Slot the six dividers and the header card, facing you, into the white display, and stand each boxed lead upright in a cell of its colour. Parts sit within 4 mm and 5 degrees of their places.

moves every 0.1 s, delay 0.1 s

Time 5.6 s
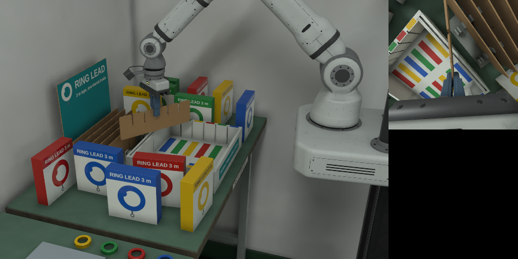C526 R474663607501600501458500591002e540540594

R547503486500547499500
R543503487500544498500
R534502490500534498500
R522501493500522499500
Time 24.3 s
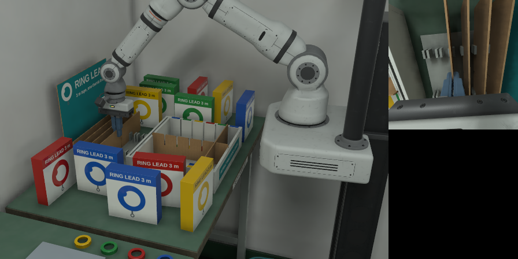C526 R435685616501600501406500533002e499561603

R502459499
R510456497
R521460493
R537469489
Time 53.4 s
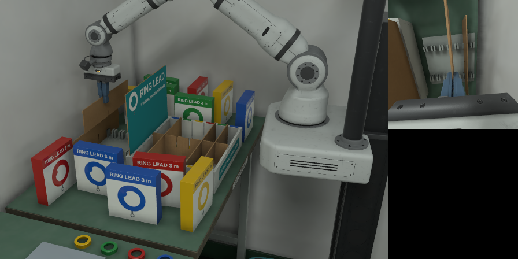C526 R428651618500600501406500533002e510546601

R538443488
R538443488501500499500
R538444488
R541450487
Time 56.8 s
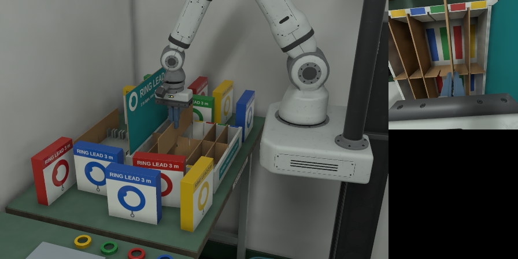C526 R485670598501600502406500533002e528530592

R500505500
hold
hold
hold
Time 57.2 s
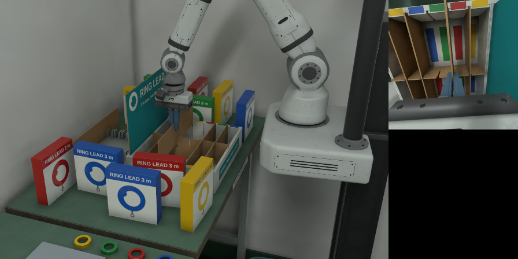C526 R485671598502600503406501533002e527531592

R500505500
R500512501499500500500
R500521501498500500500
R500527501498500501500
R500526500
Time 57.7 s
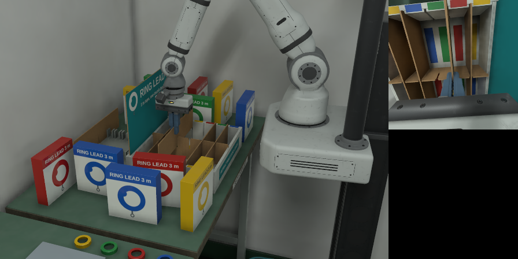C526 R485677598501600501406501533002e521535594

R501522500
R500515500
R500510500500500500516
hold
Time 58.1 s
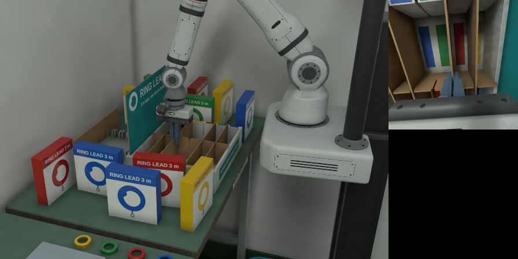C526 R485685599500600500406500533002e516540594

hold
hold
hold
hold
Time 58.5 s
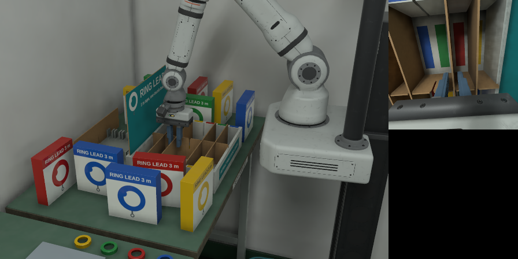C526 R485686598501600500406500533018e515540594

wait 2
R500491500
R500480500
R500462500
R500448500
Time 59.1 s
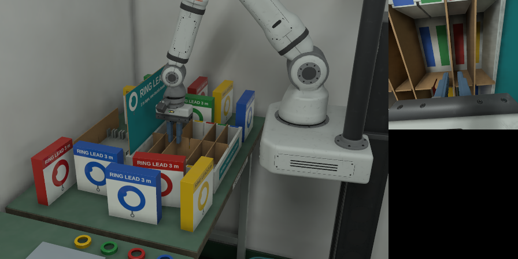C526 R485679598501600500406500533018e521535594

R496438501
R492435502
R486435503
R482437504
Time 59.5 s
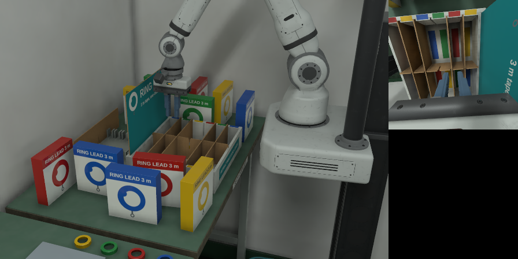C526 R482653599500600501405500533018e540523591

R479439504
R475442504
R466453505
R456469505
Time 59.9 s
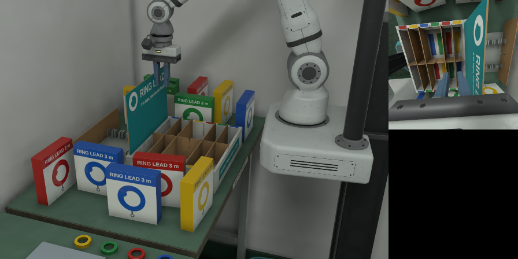C526 R474632601500600501406500533018e548520591

R446489506
R441505506
R444522507
R450535508
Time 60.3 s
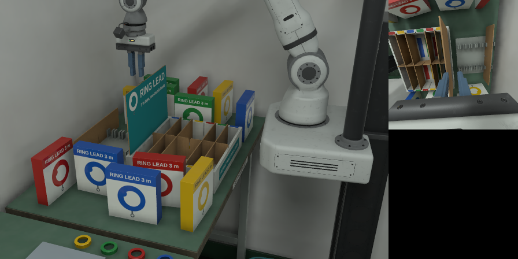C526 R450630605501600500406501533018e531529593

R455546510
R457550512
R459553516
R462552519
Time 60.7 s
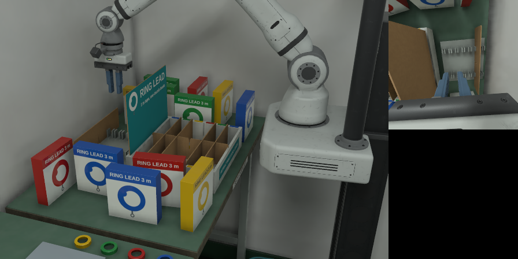C526 R435646610501600500406501533018e516540596

R465551521
R468547522
R477537519
R486525514
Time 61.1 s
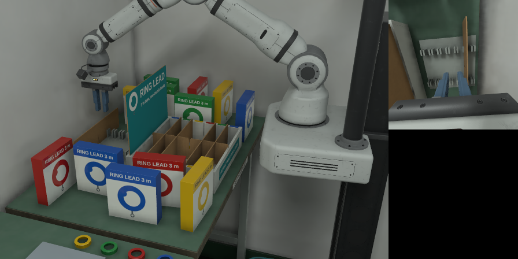C526 R421667620501600500406501533018e499562603

R494512507
hold
hold
hold
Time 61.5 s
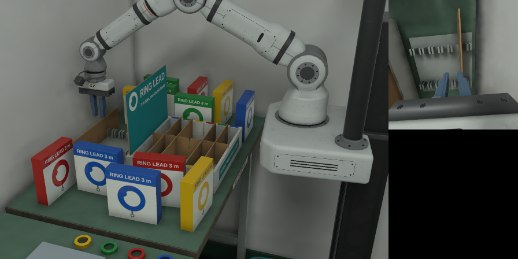C526 R419670621501600500406501533018e497565604

R496504504
R491510507
R486520506
R486526502
R490528499
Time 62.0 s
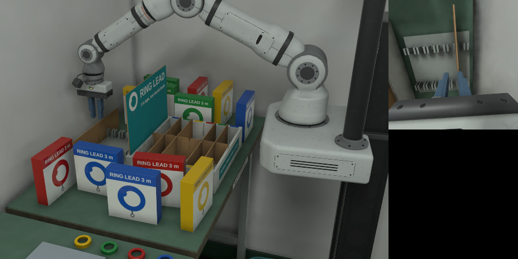C526 R416674624501600500406500533018e495570606

R496526499
R499520499
R500513500
R500506500
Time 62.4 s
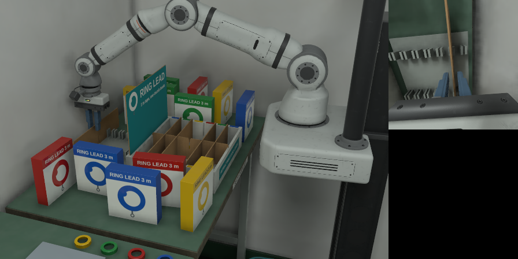C526 R413685623501600500406501533018e491580606

hold
hold
R500499500500500500482
hold
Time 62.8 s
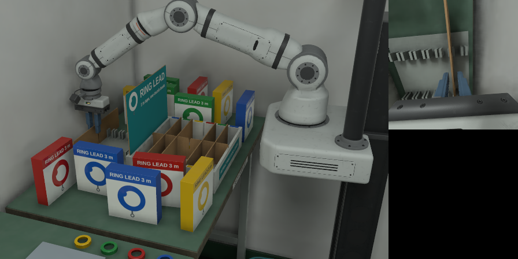C526 R413686623501600500406500533018e491580606

R500500500
hold
hold
hold
